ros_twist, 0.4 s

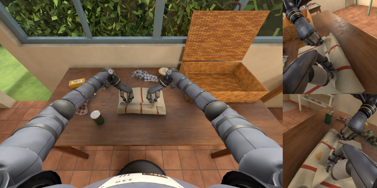R 533 -79 55, -34 0 -94, 0 100 0, 0, tips 16 44 121, 20 57 124, 4 55 124, -12 52 122, -28 54 109. L 536 98 56, -34 0 -94, 0 100 0, 0, tips 16 -41 122, 21 -55 125, 4 -57 125, -13 -52 122, -28 -53 109. Base. Head 0 52. Camera 125 0 664, 62 0 -79, 0 -100 0

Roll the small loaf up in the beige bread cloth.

right_twist: {linear: {x: 0.021, y: 0.000, z: -0.048}, angular: {x: 0.00, y: 0.00, z: 0.00}}
right_gripper: {position: 0.000}
right_thumb: {thumb_x: 0.000, thumb_y: 0.000, thumb_z: 0.000}
right_index: {index_x: 0.000, index_y: 0.000, index_z: 0.000}
right_middle: {middle_x: 0.000, middle_y: 0.000, middle_z: 0.000}
right_ring: {ring_x: 0.000, ring_y: 0.000, ring_z: 0.000}
right_little: {little_x: 0.000, little_y: 0.000, little_z: 0.000}
left_twist: {linear: {x: 0.021, y: -0.001, z: -0.047}, angular: {x: 0.00, y: 0.00, z: 0.00}}
left_gripper: {position: 0.000}
left_thumb: {thumb_x: 0.000, thumb_y: 0.000, thumb_z: 0.000}
left_index: {index_x: 0.000, index_y: 0.000, index_z: 0.000}
left_middle: {middle_x: 0.000, middle_y: 0.000, middle_z: 0.000}
left_ring: {ring_x: 0.000, ring_y: 0.000, ring_z: 0.000}
left_little: {little_x: 0.000, little_y: 0.000, little_z: 0.000}
cmd_vel: {linear: {x: 0.000, y: 0.000}, angular: {z: 0.000}}
head: {pan: 0.00, tilt: 0.00}
